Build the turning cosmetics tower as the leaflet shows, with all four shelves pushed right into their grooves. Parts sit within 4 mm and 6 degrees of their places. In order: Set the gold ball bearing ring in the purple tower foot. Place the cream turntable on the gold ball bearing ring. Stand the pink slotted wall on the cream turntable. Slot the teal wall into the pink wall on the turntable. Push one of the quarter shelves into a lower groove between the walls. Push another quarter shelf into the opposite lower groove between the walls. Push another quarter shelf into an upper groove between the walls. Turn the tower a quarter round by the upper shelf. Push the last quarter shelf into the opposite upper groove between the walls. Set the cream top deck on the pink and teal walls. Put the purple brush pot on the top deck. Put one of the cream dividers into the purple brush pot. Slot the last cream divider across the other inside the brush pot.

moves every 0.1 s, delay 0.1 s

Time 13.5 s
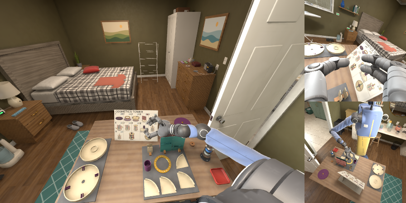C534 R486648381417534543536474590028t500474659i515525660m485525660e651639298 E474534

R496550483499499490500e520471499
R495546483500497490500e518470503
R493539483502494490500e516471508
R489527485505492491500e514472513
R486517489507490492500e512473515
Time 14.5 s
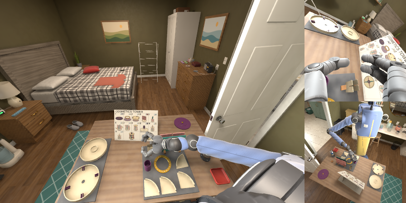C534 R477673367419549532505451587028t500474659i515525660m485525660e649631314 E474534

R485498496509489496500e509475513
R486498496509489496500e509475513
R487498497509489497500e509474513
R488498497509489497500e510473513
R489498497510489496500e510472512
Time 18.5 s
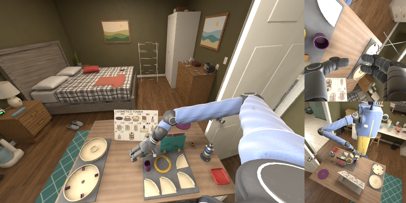C534 R472676343443581486434445449028t500474659i515525660m485525660e622585370 E474534

R508505493502494492500e503486500
R509505494502494492500e505484500
R509504495502494492500e503485500
R510504496502494492500e504483500
R511504497502495492500e505484499
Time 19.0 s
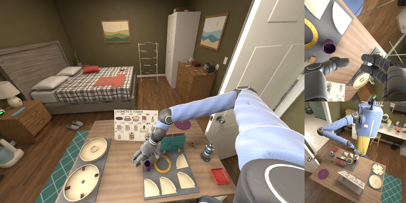C534 R478678340456588484434456439028t500474659i515525660m485525660e614579376 E474534

R511502498503495492500e507484499
R512502499503495492500e507485498
R512502500503495492500e508485498
R512502502503496493500e509485496
R511501503503496493500e510487496
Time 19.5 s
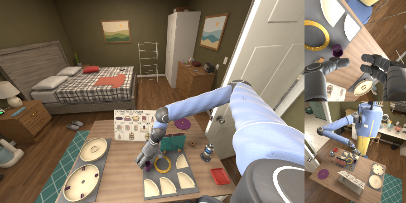C534 R486679338469594485435467431028t500474659i515525660m485525660e608572380 E474534

R512501503503496493500e510488495
R511500503503496493500e510487496
R511500503503497494500e511488494
R510500504503497494500e512487495
R510499505503497494500e513487495
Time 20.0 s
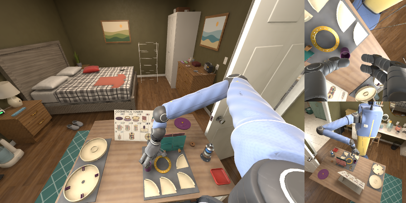C534 R493679340480597489437478426028t500474659i515525660m485525660e603565383 E474534

R510499505503497494500e513490494
R510499505503497494500e515492494
R509499505503498495500
R508499505502498496500e517490493
R508499505502498496500
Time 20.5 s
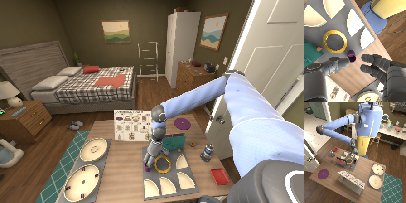C534 R499679342489599493439488422028t500474659i515525660m485525660e599561385 E474534

R507498505502498496500
R506498504502498496500
R506499504502498496500e515492493
R505500504502499496500
R504499504502499497500
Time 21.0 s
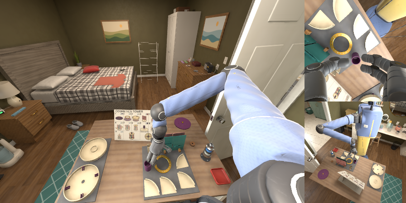C534 R504676345495600497441495419028t500474659i515525660m485525660e596554386 E474534

R504500503501499497500
R503499503501499498500
R502500503
R501500502501500499500e523497490
hold
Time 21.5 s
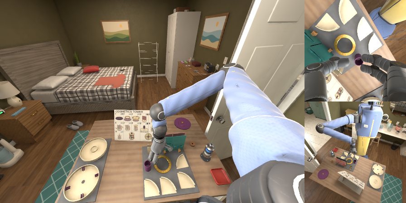C534 R507675346499600499442499418028t500474659i515525660m485525660e595553387 E474534

R499501501500499499500
hold
R499501501500500499500
hold
hold
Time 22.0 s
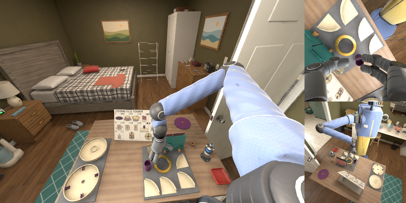C534 R508674347500600500443500418028t500474659i515525660m485525660e594551387 E474534

hold
hold
R497502501
R497503502
R497503502
hold
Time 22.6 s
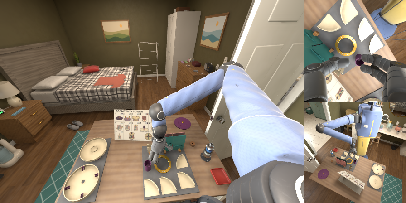C534 R507675347500600500443500418028t500474659i515525660m485525660e593551387 E474534

R498502501
hold
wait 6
R498511500501500501500
R499522500503500502500
R500533499505500502500
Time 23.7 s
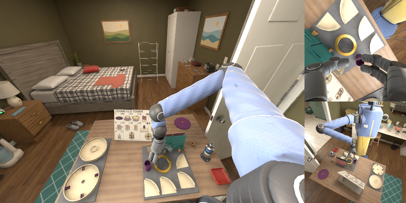C534 R507678347499600501443500418028t500474659i515525660m485525660e593552388 E474534

R501542499506500503500e526531489
R501551499e526534489
R501554499
R501550499499500499500
R500542500496500498500
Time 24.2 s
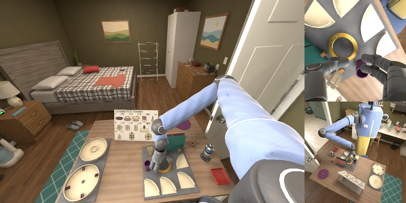C534 R508702347497600507443504418028t500474659i515525660m485525660e592568388 E474534

R499531500495500498500
R499521500496500499500e519508491
R499511500498500499500
hold
hold
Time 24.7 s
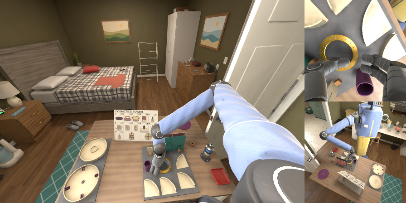C534 R508713346500600501443501418028t500474659i515525660m485525660e589577387 E474534

hold
hold
hold
hold
R498511501
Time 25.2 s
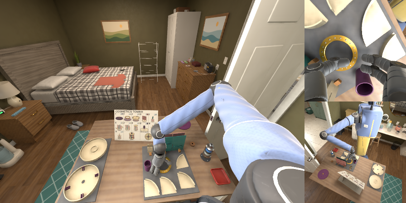C534 R508713347500600501443501418028t500474659i515525660m485525660e590577388 E474534

R498519500499500500500
R499522500
R499520501
R499518501
R499515500
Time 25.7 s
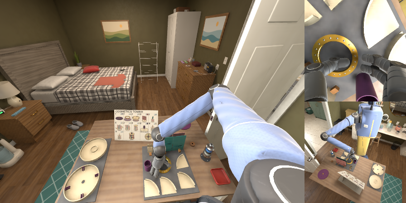C534 R508722347500600500443500418028t500474659i515525660m485525660e589582387 E474534

R499509499
hold
hold
R498501500
hold
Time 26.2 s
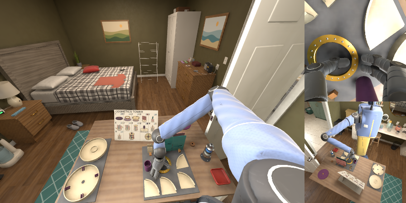C534 R508725346500600500443500418028t500474659i515525660m485525660e589585386 E474534

R498502501
R499503501
hold
R499503500
R498503500
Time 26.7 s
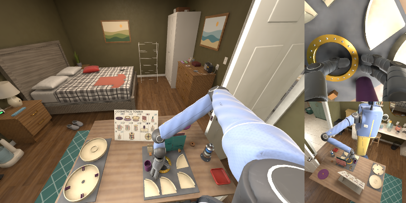C534 R508725347500600500443500418028t500474659i515525660m485525660e589585386 E474534

R498503500
R498503501
Rt500503500i500496500m500496500
Rt500504500i500495500m500495500
R499503500t500504500i500495500m500495500
Rt500503500i500495500m500495500
